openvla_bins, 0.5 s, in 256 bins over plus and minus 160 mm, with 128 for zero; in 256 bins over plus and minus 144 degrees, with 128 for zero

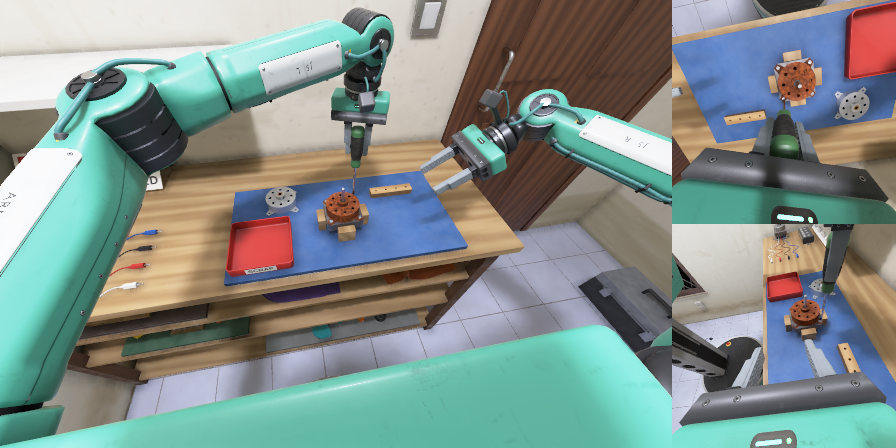R 209 -100 533, -80 48 35, -18 -76 63, 60. L 48 -174 569, -1 65 76, -99 -13 10, 29. Base. Head -10 50. Camera 547, 0 -64 -77

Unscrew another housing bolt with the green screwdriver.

128 128 128 128 128 128 140 128 130 129 128 100 94 0 128 128 128 128 128
